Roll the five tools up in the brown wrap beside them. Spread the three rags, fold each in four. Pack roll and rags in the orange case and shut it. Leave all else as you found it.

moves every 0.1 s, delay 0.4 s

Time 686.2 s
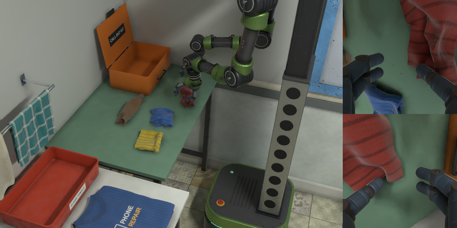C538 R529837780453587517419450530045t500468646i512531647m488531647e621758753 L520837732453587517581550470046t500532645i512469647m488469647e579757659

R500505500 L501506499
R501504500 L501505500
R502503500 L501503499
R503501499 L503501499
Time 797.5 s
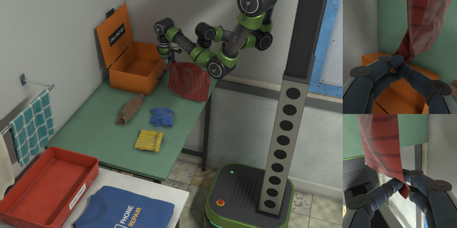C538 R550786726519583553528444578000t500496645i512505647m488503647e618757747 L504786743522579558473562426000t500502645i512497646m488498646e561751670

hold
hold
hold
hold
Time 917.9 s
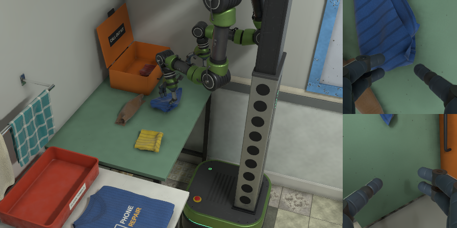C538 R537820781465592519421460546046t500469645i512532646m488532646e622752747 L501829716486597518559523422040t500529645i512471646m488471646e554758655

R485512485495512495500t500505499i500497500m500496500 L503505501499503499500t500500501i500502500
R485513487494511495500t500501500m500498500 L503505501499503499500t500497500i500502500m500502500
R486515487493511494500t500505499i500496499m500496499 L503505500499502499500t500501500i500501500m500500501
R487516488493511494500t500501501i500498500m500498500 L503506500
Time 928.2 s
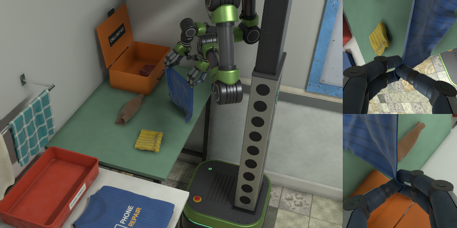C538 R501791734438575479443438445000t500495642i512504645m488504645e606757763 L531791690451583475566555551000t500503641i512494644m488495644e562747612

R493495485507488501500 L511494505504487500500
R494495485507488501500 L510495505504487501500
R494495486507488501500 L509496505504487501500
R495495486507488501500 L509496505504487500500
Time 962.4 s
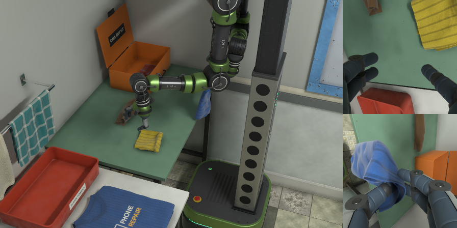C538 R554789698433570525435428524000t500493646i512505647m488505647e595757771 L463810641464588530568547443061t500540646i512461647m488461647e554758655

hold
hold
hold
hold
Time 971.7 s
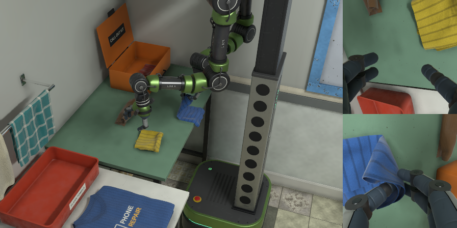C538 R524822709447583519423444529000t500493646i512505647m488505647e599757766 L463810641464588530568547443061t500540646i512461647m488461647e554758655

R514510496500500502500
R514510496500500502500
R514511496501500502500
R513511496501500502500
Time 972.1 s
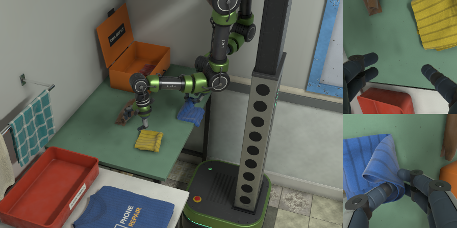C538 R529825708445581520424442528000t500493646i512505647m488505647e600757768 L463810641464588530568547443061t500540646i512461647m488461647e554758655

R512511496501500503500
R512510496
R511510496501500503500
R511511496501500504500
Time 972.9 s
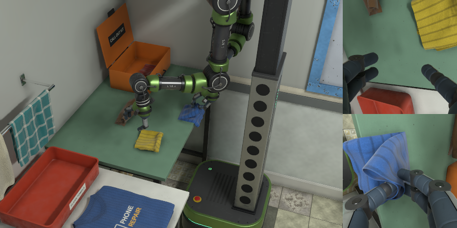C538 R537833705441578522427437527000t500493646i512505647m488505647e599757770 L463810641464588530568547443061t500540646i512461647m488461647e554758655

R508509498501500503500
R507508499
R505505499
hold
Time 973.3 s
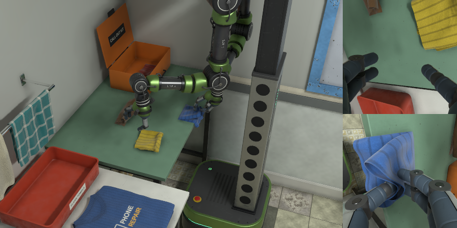C538 R540837703437574523430433526000t500493646i512505647m488505647e597757770 L463810641464588530568547443061t500540646i512461647m488461647e554758655

hold
hold
hold
hold
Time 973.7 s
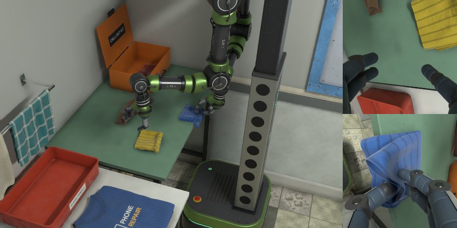C538 R543839703435572524432431525000t500493646i512505647m488505647e596757769 L463810641464588530568547443061t500540646i512461647m488461647e554758655

hold
R500499500m500482491
R500498501t500516491i500487493m500488493
R499497501t500506496i500496497m500496497
Rt500493499i500508499m500508499
R499498501t500497500i500504500m500504500
R499498501t500489501i500511500m500512500
R499498501500500501500t500494500i500506500m500506500
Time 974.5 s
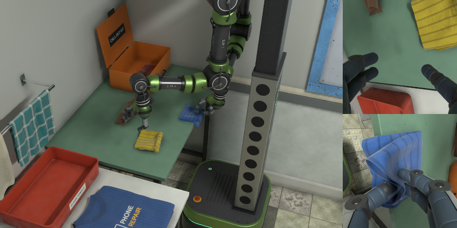C538 R542839703435572524432431525000t500493645i512506647m488505647e597757769 L463810641464588530568547443061t500540646i512461647m488461647e554758655

R500497501t500492500i500508500m500508500
R501497500t500497500i500504500m500504500
R502497500501500501500t500493500i500508500m500507500
R503497499501500502500t500496500i500504500m500504500
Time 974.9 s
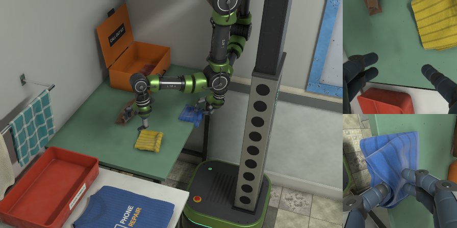C538 R542839703435572524432431525010t500486645i512513646m488513646e597757769 L463810641464588530568547443061t500540646i512461647m488461647e554758655

R504497499t500492500i500508500m500508500
R504498499501500502500t500496500i500504500m500504500
R505498499501500502500t500493500i500507500m500508500
R506499498501500503500t500496500i500504500m500504500
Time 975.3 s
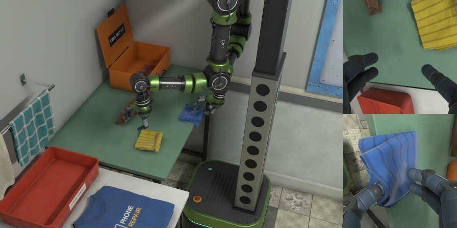C538 R542838703434572524433430525024t500479645i512520646m488520646e597757769 L463810641464588530568547443061t500540646i512461647m488461647e554758655

R507499498t500494500i500506500m500506500
R507499498500500503500
R507500498t500495500i500506500m500506500
R508500498501500502500i500504500m500504500
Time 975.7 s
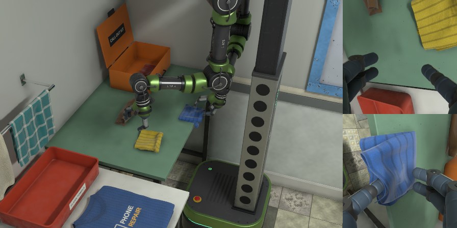C538 R543837702433570525435428524038t500472645i512527647m488527646e596757769 L463810641464588530568547443061t500540646i512461647m488461647e554758655

R508501498501500503500t500495500i500505500m500505500
R507502498501500503500i500504500m500504500
R507504498501500503500t500496500i500504500m500504500
R507505498501500503500t500496500i500504500m500504500
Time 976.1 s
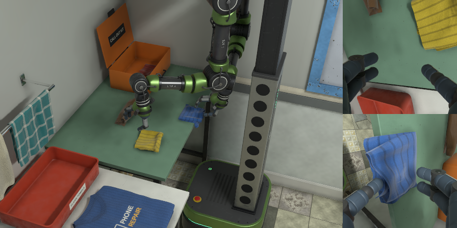C538 R545837702431567525437426524050t500466645i512533647m488533646e596757770 L463810641464588530568547443061t500540646i512461647m488461647e554758655

R507506498501500503500t500496500i500504500m500504500
R506507498501500503500t500496500i500504500m500504500
R505509499501500502500t500497500i500504500m500504500
R504510500501500502500t500496500i500504500m500504500
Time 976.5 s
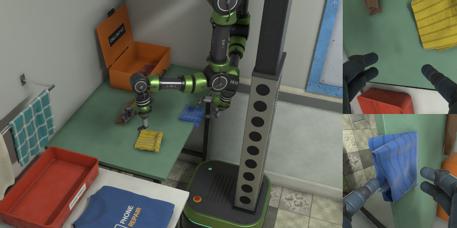C538 R548838701428565526440424523059t500462645i512537647m488537646e595757769 L463810641464588530568547443061t500540646i512461647m488461647e554758655

R503511500501500502500
R502511500t500496500i500504500m500504500
R501512500500500502500
R500512500t500497500i500503500m500503500
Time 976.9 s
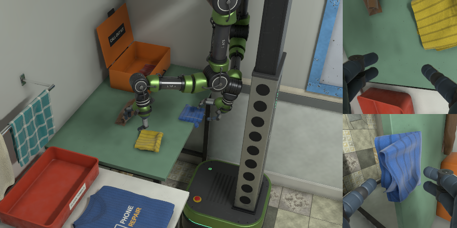C538 R549840700426562527442421522067t500457645i512542647m488542646e594757767 L463810641464588530568547443061t500540646i512461647m488461647e554758655

R500510500
R501508500500500501500
hold
hold
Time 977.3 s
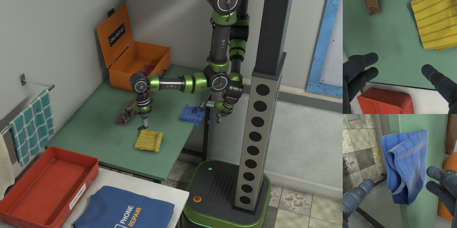C538 R550845700425560528444420521075t500453645i512546647m488546646e593758764 L463810641464588530568547443061t500540646i512461647m488461647e554758655

hold
hold
R498501502t500497500i500503500m500503500
R494501503t500496500i500504500m500504500
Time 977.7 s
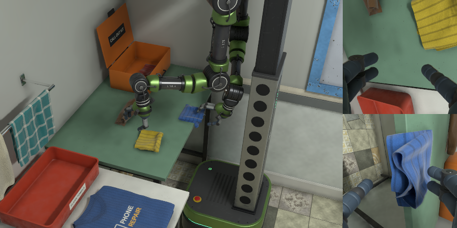C538 R550847700424559528445419521078t500452645i512547647m488547646e593758762 L463810641464588530568547443061t500540646i512461647m488461647e554758655

R489502505t500491500i500509500m500509500
R485503506t500493500
R483503507
R483502507
R483501507
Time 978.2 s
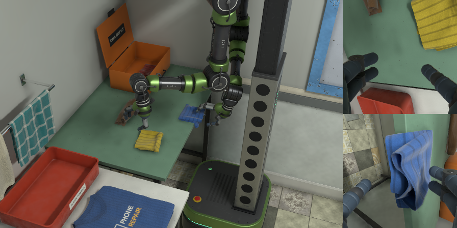C538 R548848701424559528445419521084t500449645i512550647m488550646e593758762 L463810641464588530568547443061t500540646i512461647m488461647e554758655

R483500507
R482500507
R483500506
R485500505
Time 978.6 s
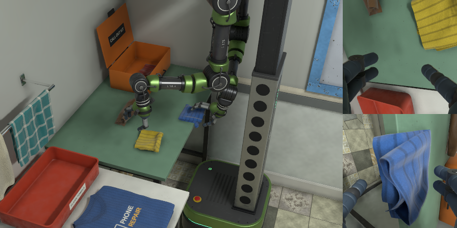C538 R542849703424559528445419521096t500443646i512556647m488556646e593758763 L463810641464588530568547443061t500540646i512461647m488461647e554758655

R489500504m500499500
Rt500505500i500496500m500496500
R500498501t500503500i500497500
R503497500t500505500i500496500m500496500
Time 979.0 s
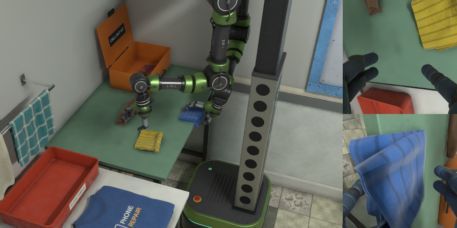C538 R536849705424559528445419521096t500443645i512556647m488556646e594758763 L463810641464588530568547443061t500540646i512461647m488461647e554758655

R505497499t500511500i500491500m500491500
R506497499t500502500i500498500m500498500
R507498498t500508500i500493500m500492500
R507498498500500499500t500498500i500499500m500501500
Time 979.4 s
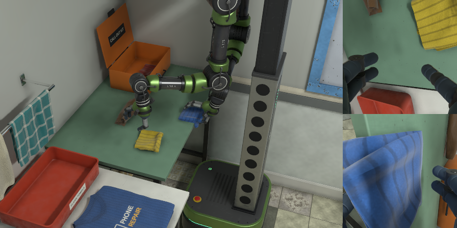C538 R534849706424559528445419521090t500446645i512553647m488553646e594758763 L463810641464588530568547443061t500540646i512461647m488461647e554758655

R507498498t500501500m500499500
R507497498t500499500i500499500
R507497499i500499500
R507497499t500506500i500495500m500495500
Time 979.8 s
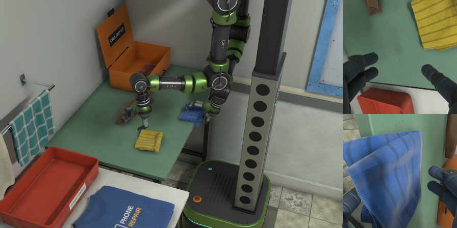C538 R535848705424559528445419521076t500454646i512547647m488546646e594758763 L463810641464588530568547443061t500540646i512461647m488461647e554758655

R506498499t500503500i500497500m500496500
R506498498500499499500t500502500
R506497498t500509499i500492500m500492500
R506496498t500501500i500499500m500499500
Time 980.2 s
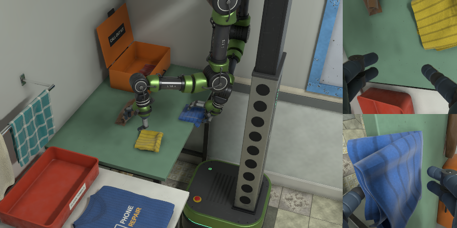C538 R538847705425560528444420521075t500454646i512545647m488546646e594758764 L463810641464588530568547443061t500540646i512461647m488461647e554758655

R506496498t500508499i500494499m500494499
R506496498t500503500i500497500m500497500
R506496499t500504500
R505496499499501499500t500511498i500491499m500491499
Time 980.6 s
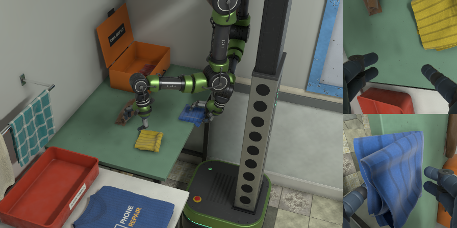C538 R540846704425560527443420520062t500460645i512540647m488540647e594758765 L463810641464588530568547443061t500540646i512461647m488461647e554758655

R504495499t500505500i500495500m500495500
R504494499i500495500m500495500
R503494499t500502500
R502495500t500510498i500492499m500493499
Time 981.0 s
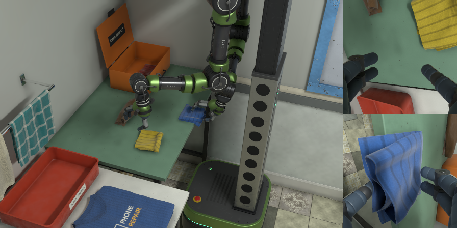C538 R541845703425560527443420520055t500464645i512537646m488537646e594758765 L463810641464588530568547443061t500540646i512461647m488461647e554758655

R501496500t500502500i500498500m500498500
R501497500t500508499i500493499m500493499
Rt500495502i500502501m500501501
Rm500502501
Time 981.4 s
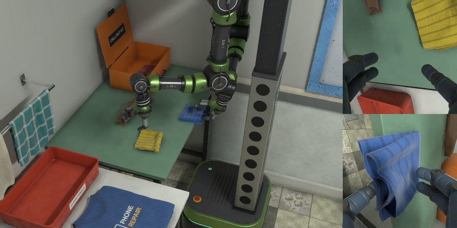C538 R542843703426561528443421522043t500470645i512531646m488530646e594757766 L463810641464588530568547443061t500540646i512461647m488461647e554758655

hold
hold
Rt500499500
hold
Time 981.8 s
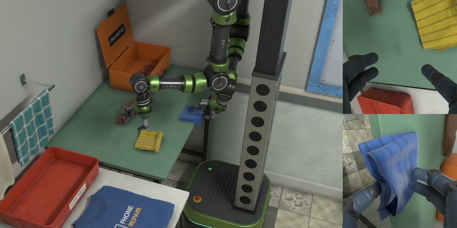C538 R542842703426561527443421522036t500474645i512527646m488527646e595757766 L463810641464588530568547443061t500540646i512461647m488461647e554758655

R501500501500500499500t500503500i500497500m500497500
R500499501499500497500t500505499i500497499
R498499502498500495500t500502500i500498500m500498500
Rt500506498i500496499m500496499
R499499501499500497500t500501500i500499500m500498500
R499500500499500497500t500504500i500496500m500495500
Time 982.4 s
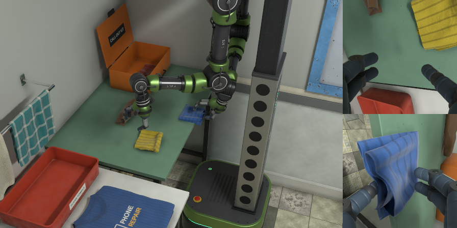C538 R542842703427562527442422522038t500472646i512527647m488527647e595757767 L463810641464588530568547443061t500540646i512461647m488461647e554758655

R499501501498500495500t500503501i500496501
R500501501498500495500m500496500
Rt500502500i500498500
R501500500499500497500t500509497i500493498m500493498
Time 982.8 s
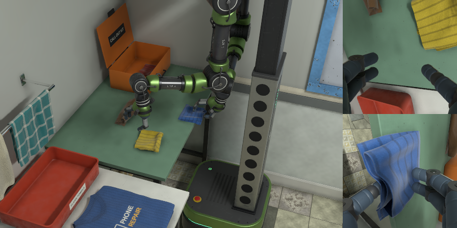C538 R542842703429566526438425523032t500475645i512525646m488524646e595757767 L463810641464588530568547443061t500540646i512461647m488461647e554758655

R501501500499500496500t500505500i500494500m500496500
R500501500498500496500m500496501
R500501500499500497500t500502501i500496500m500498501
R500500500499500496500t500504500i500495500m500496500
